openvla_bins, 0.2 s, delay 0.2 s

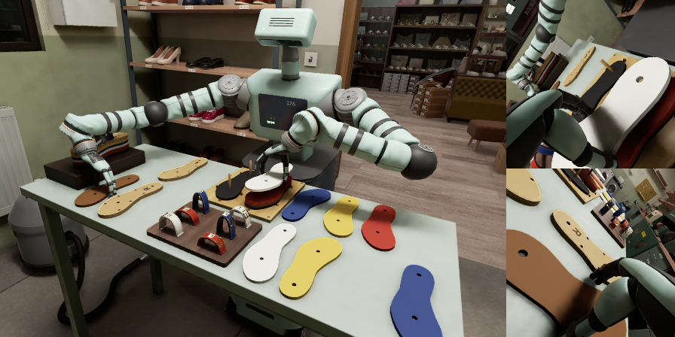R -463 60 981, -5 93 36, 80 25 -54, 81, tips 13 -8 104, 18 86 105, 3 86 105. L 59 20 950, -7 94 34, 87 23 -44, 64, tips 13 0 104, 17 -76 105, 3 -79 105. Base. Camera 473, 3 -92 -40

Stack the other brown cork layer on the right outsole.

135 129 125 128 128 128 255 128 128 128 128 128 128 128 128 128 127 135 131 128 128 128 158 128 128 128 128 128 128 128 128 128 128 128 128
